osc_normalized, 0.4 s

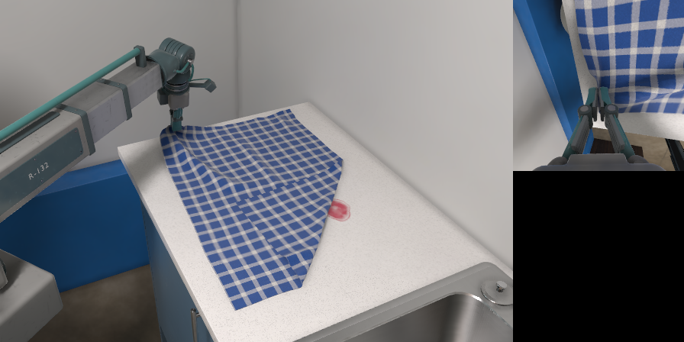R 756 53 976, 14 19 -97, -60 -76 -24, 2. Base. Camera -268 -745 1726, 72 38 -58, 47 -88 1

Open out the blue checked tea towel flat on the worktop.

[-0.041, -0.074, -0.131, 0.095, -0.067, 0.001, 1.00, 0.000, 0.000, 0.000]
